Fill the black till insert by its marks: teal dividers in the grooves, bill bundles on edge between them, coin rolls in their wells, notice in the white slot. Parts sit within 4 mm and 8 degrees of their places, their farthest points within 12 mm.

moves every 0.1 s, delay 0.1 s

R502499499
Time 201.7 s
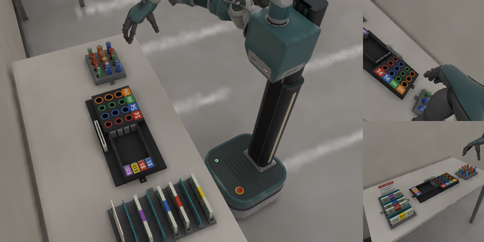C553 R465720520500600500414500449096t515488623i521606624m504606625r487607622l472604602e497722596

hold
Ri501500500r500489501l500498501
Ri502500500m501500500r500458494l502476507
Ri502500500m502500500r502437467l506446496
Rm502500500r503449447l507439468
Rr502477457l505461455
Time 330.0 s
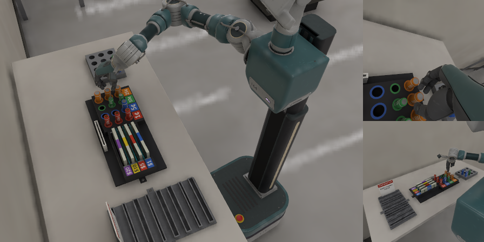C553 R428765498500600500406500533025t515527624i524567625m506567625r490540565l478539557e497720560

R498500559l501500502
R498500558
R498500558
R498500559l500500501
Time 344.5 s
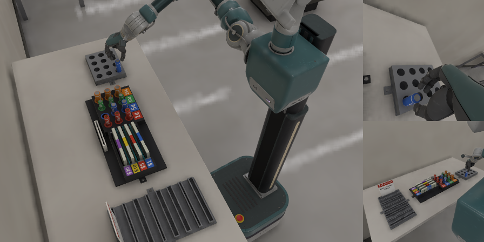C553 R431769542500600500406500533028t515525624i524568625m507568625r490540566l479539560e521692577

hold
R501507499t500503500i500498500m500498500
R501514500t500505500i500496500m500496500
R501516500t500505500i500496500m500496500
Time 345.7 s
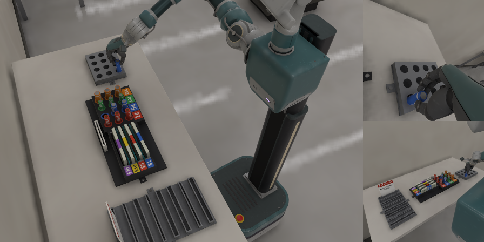C553 R431775542499600500406499533015t515532624i524562625m506562625r490540564l479539558e519694576

R501491500r500500497l501501498
R501482499m500496498l501501498
R501473496t501511497i499493498m500495498r500500497l500500498
R500464486t501512496m500494497r500500497l500500498
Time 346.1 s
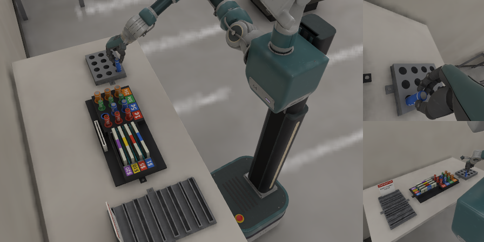C553 R431771542499600500406499533015t515532625i524562626m506562625r491540561l479540555e520693576

R499461474t501513495i499492497l500500498
R497469460r499501498l500501498
R496480453t501513496r499501498l500501498
R496488448i499494498
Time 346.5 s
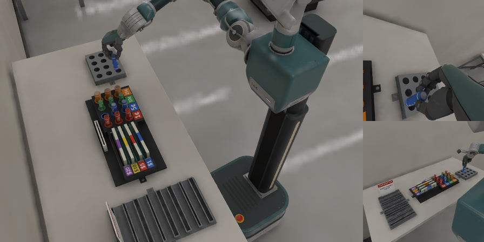C553 R430758530499600500406499533014t515532624i524561625m506562625r490540558l479541553e519695576

R497490447
R497491447r500501499l500501499
R497491447e465539468
R497493447e466533463
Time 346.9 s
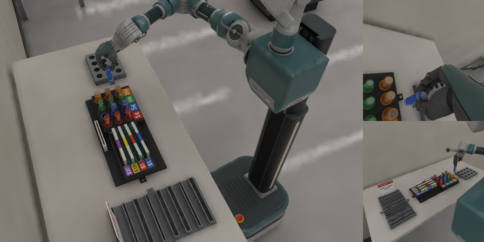C553 R428754509500600500406500533014t515532624i524561625m506562625r490541557l478542551e505713568

R497495446r500502499
R498500447
R497505449
R498514455
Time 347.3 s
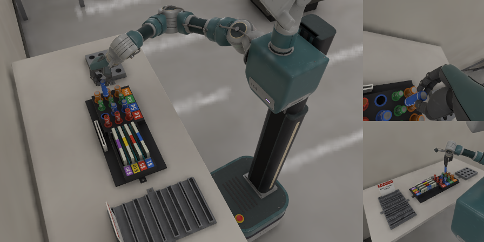C553 R425754485500600500406500533014t515533624i524561625m506562625r490543556l478542551e488728546

R499523464
R500527480
R501526493
R502516500
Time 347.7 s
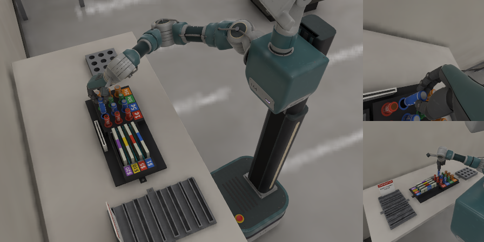C553 R424763475500600501406500533014t515533624i524561625m506562625r490543556l478542551e485733539

hold
hold
hold
hold
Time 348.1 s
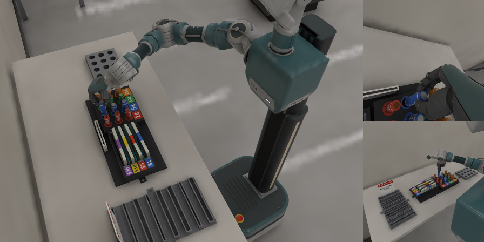C553 R424766475500600500406500534014t515533624i524561625m506562625r490543556l478542551e486734539

R501502499
R501506499
R502513499
R502518499
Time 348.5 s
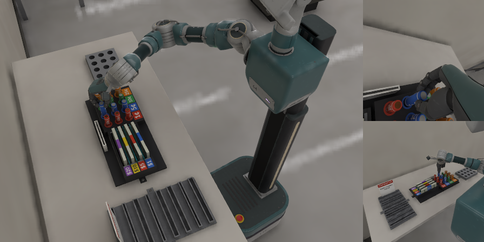C553 R424768475500600500406500533014t515533624i524561625m506562625r490543556l478542551e486735539

R502517500
R501510500
R501503500
hold
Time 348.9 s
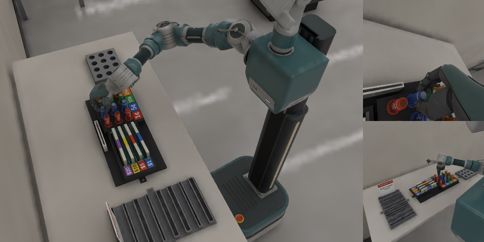C553 R424774475500600500406500533014t515533624i524561625m506562625r490543556l478542551e487737540

hold
R502500500t500509497i499495498m500495498
Rt500503499i500498499m500498499
Rt500499500i500501500m500501500
R501498499t500499500i500502500m500502500
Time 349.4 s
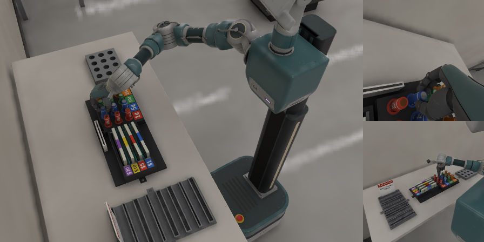C553 R424774475500600500406500534016t515531624i524562625m506563625r490543556l478542551e487737540

R501487499t500498500i500502500m500502500
R502474496t500498500i500502500m500502500
R505465482500497500500t500497500i500503500m500503500
R508466465500493500500i500503500m500502500r500499502l500499501e486491477
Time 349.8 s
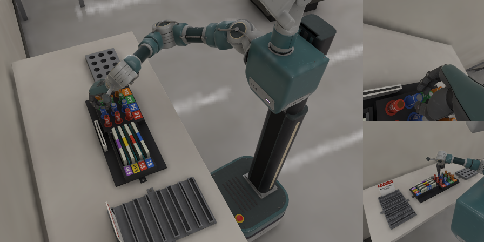C553 R424768474500600500406500533020t515529624i524564625m506565625r490543556l478542551e486735539

R511475451500491500500t500498500r500498506l501498505e483487470
R513486446500491499500m500501500r500499505l500498503e483487465
R513492444500490499500r500499503l501498505e485488463
R513493443500490499500r500500502l500499504e487488461
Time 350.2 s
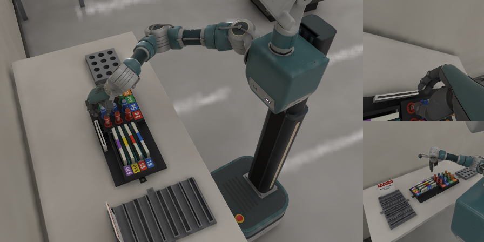C553 R429759451501600500402501519025t514527624i524567625m506567625r490541561l478540555e478730523

R513493443500490500500r500500502e490492459
R514494443500490500500i499501500r500500502e493496457
R514494443500490499500r500500502l501500502e496498456
R514493443499490499500r500500502e499499455
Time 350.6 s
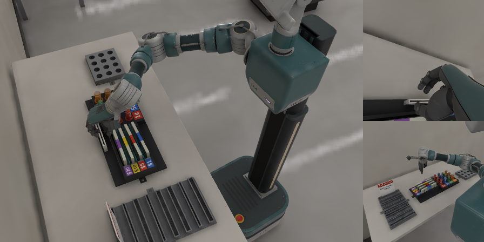C553 R433757430502600501400502507025t514527624i524567625m506567625r490541563l478539558e474727510

R514493443499490500500r500500502
R513493444500490500500
R513493444500490500500r500499501
R513493443499490500500
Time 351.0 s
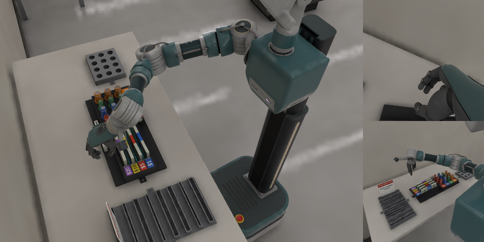C553 R437754406503600501400503492025t514527624i523568625m506567625r490541565l479539560e474725490

R513494444499491500500
R514494444500492500500
R514495444500492500500e517481451
R513496443499492500500e522483450
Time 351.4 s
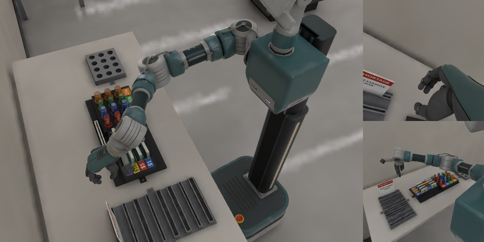C553 R442752383504600501402504480025t514527624i523568625m506567625r490540566l479539560e478720471

R512499444499490500500e527486449
R513504447500489500500e531483453
R510510460500491500500e527486464
R505514476499493500500e518493479
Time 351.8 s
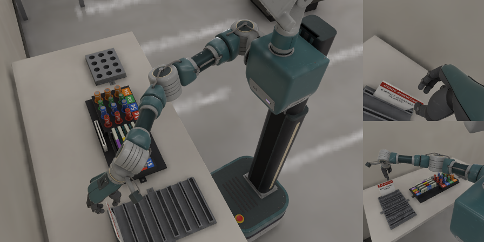C553 R447753360505600502406505466025t514527624i523568625m506567625r490540566l479539560e488713450

R502512491e509502491
Re503501498
hold
hold
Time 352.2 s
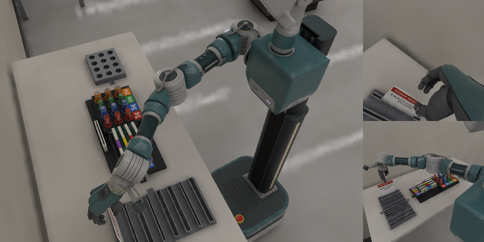C553 R447757356505600502408505462025t514527624i523568625m506567625r490540566l479539560e493712445

hold
hold
hold
R501500501
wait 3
R504509502t501504500i500496500m500496500
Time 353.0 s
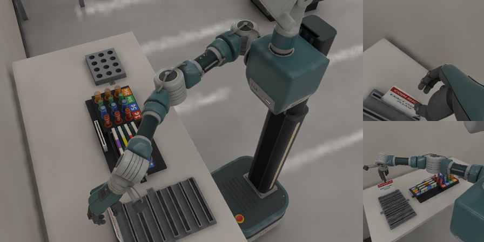C553 R447757356505600502408505462025t514527624i523568625m506567625r490540566l479539560e493712445

R506518502e499506502
R505520502t500504500m500496500e499504502
R503514501t500503500i500496500m500496500e501504500
R502508501t500503500m500496500
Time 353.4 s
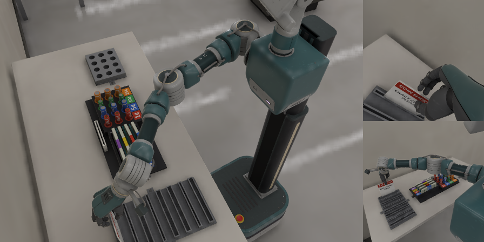C553 R448764356505600502408505462016t515531624i523563625m506563625r490540566l479539560e492714446

Rt500503500i500496500m500496500
Rt500504500i500496500m500496500
Ri500496500m500496500
Rt500504500i500496500m500496500
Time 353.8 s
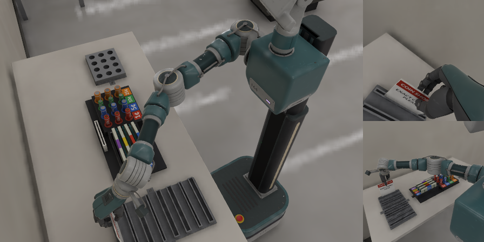C553 R448765356505600502408505462008t515535624i523559625m506558625r490540566l479539560e492714446

Rt500504500i500496500m500495500
Rt500504500i500496500m500495500
Rt500501500i500495500m501500500
Ri500498500m500499499
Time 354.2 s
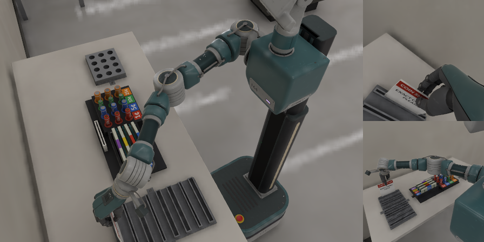C553 R448765356505600502408505462002t515537625i524554625m506554626r490540566l479539560e492714446

Rt500507498i500499499m500497498l500500499
R501497501t501513496i499497498m499494498r500500497l500500497
R500492501t501515494i499495497m499493497
R500481502t501513495r500500497l501500497
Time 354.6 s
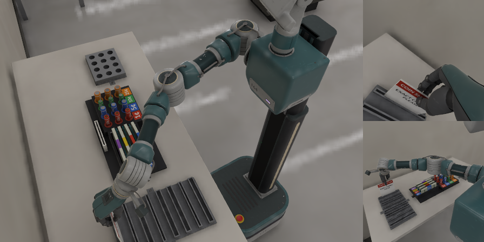C553 R448764356505600502408505462000t515539624i524554625m506554625r490540564l479539558e492714446

R499473506i498494498r500500497l501501497
R496470521500500501500m500492497
R492473537r500500497l500500498
R488481550500500502500r500500497l500500498
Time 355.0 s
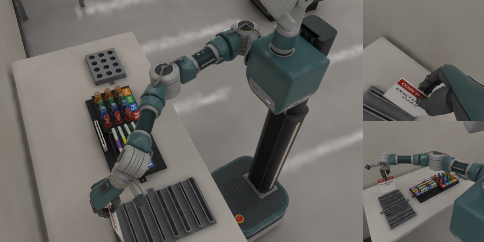C553 R446753364504600502408504462000t515539624i523554625m507553626r490540560l479540554e485708455

R486489554
R486493555500500501500
R487493555501500501500m499494496r499501498l500501498
R487494554501500502500e485503552
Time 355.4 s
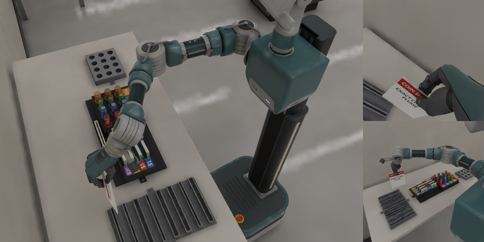C553 R440749386501600501408501462000t515539624i523554625m507553625r490540558l479540553e475707478

R487494554e489503551
R487494554500500501500r500502499l500501499
R487493554500500502500
R487494553
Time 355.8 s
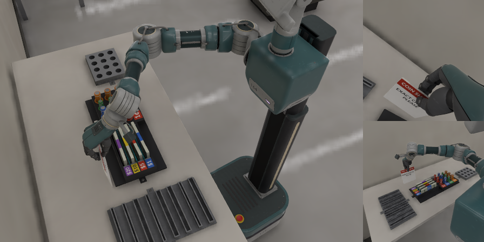C553 R435746406499600501408499462000t515539624i523554625m507553625r490542556l478541551e472708495

R486494553501500501500
R486494554501500501500
R487496554501500501500
R487498554500500502500
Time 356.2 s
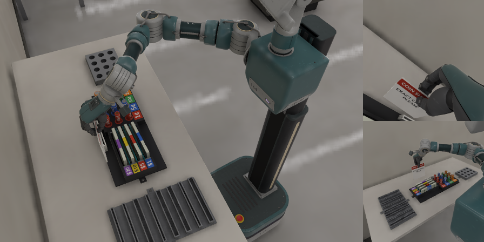C553 R429744429496600502408497462000t515539624i523554625m507553625r490542556l478542551e473707516

R487502551500500502500
R490508541501500502500e512510533
R494513528
R498513513
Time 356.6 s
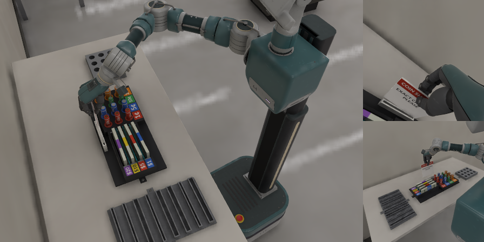C553 R424747450493600502408495462000t515539624i523554625m507553625r490542556l478542551e479711535

R500509504
R501504500
R501501500500500501500
hold
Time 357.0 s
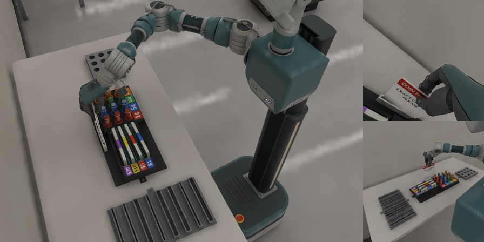C553 R423750451493600503408495461000t515539624i523554625m507553625r490542556l478542551e479711536

hold
R501503498500496500500
R500506498499492499500
R500506499
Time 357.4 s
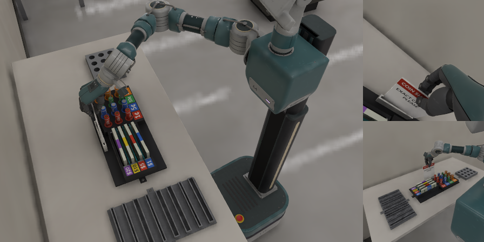C553 R423751450493600502409494458000t515539624i523554625m507553625r490542556l478542551e480712537

R500504500
R502503499500499500500
R502503499
R502503499
